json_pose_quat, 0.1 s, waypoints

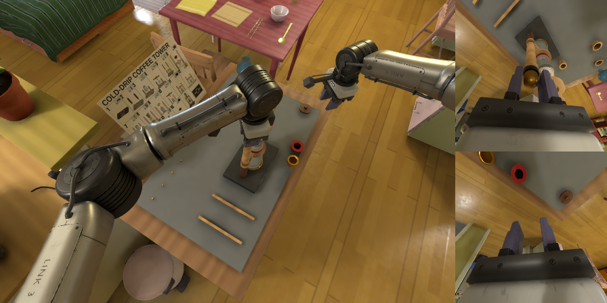R 600 -460 256, 0 0 -100, 100 1 0, 33. L 497 -148 331, 1 0 -100, 100 -4 1, 30. Base. Head -15 63. Camera 221 -16 838, 43 -11 -89, -25 -97 0
{"right": {"position": [0.600, -0.460, 0.256], "rotation": [0.003, 0.703, 0.712, 0.000], "gripper": 0.033}, "left": {"position": [0.497, -0.148, 0.331], "rotation": [0.002, 0.722, 0.692, 0.003], "gripper": 0.030}, "base": [0.000, 0.000, 0.000], "head": [-0.255, 1.105]}

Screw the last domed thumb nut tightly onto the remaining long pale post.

{"right": {"position": [0.599, -0.459, 0.256], "rotation": [0.002, 0.704, 0.710, 0.000]}, "left": {"position": [0.496, -0.148, 0.331], "rotation": [0.000, 0.687, 0.727, 0.002]}, "base": [0.000, 0.000, 0.001], "head": [-0.252, 1.105]}
